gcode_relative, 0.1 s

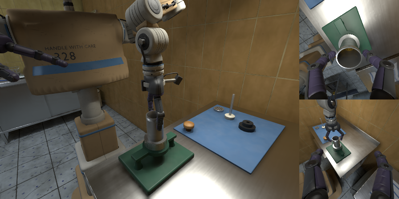R 379 -135 369, 50 71 -50, 82 -57 1, 126, tips 0 -74 146, 0 74 147. L 429 120 176, 0 0 -100, 94 -33 0, 68, tips 0 42 146, 0 -42 147. Base. Camera 764 -111 414, -78 50 -38, 55 83 -4

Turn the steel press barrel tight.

T2 G91 G1 X0.5 Y-0.6 Z0.2 A0.0 B0.1 C12.9 S68.2
